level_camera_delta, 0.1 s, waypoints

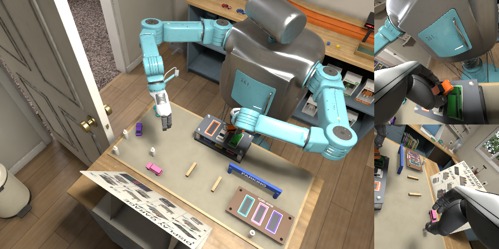R -66 860 645, 0 100 0, 23 0 -97, 34, tips 15 22 124, 21 71 125, 4 72 125. L 218 908 650, 1 100 0, 10 0 -99, 22, tips 15 -27 124, 21 -64 125, 4 -65 125. Base. Camera 1910, 2 81 59, 100 -2 0

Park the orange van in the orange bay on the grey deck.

R500500500500499500499t500500500i500500500m500501500 L450500530499436501486t501493498i500505499m500502499 B500500500
